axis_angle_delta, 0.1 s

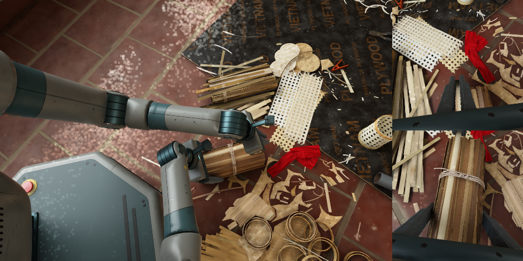R 454 209 36, 47 3 -88, 6 -100 0, 107. L 640 245 93, 50 3 -86, 7 -100 0, 10. Camera 409 -15 941, 0 38 -92, 98 -20 -8

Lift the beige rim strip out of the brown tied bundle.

right position: 0.0 0.0 0.0; rotation: 0.82 -0.17 -0.55 0.1; gripper: 9.7
left position: 1.5 0.1 0.0; gripper: 0.8
